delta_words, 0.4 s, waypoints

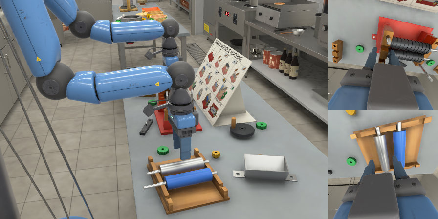R 32 506 808, 0 100 0, 27 0 -96, 52. L 11 475 1252, 0 100 0, 16 0 -99, 36. Base. Camera 600, -2 42 91, 100 4 0

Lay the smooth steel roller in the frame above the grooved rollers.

R right 0 L left 2 up 46 away 4 tipaway 0 open 9 B500500500
